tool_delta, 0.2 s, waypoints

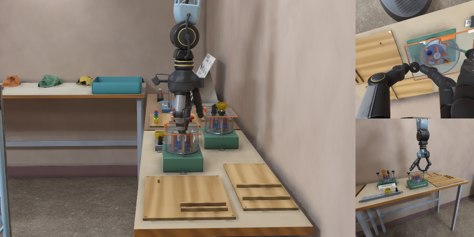R 19 337 1562, 0 100 0, 25 0 97, 23, tips 0 -25 176, 30 120 161, 0 22 178, -30 123 159. Camera 484, 0 20 98, 100 0 0

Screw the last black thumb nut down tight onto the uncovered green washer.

R500500500500500538483t500511496i500493506m500486494r500492506
